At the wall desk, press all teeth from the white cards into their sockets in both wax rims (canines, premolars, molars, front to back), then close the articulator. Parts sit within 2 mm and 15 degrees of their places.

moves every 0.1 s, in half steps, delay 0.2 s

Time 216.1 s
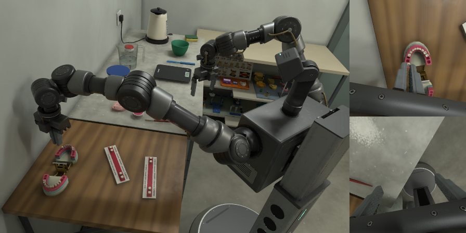C538 R551668514500600500582500557110e620581506 L410677421500600500592500460007e482611415

L500532498500498500500
L502522500500488500500
L502514500500480500500
L502510502500482500500
L500512500
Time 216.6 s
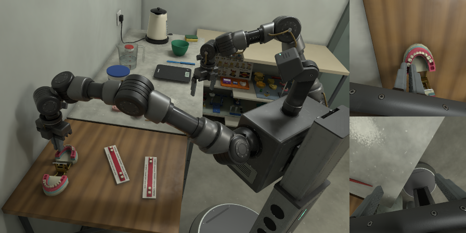C538 R551668514500600500582500557110e620581506 L410685421500600500595500468007e480613413

hold
hold
hold
L500506498500500500511
hold
hold
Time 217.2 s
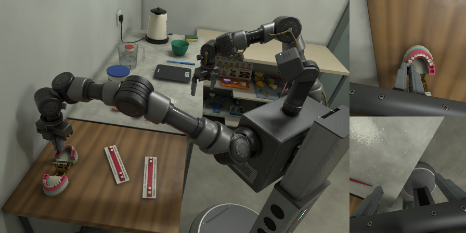C538 R551668514500600500582500557110e620581506 L410685421500600500595500470011e480613413

hold
L502498502
L508486498500498500500
L517472494
L540464485500494500500
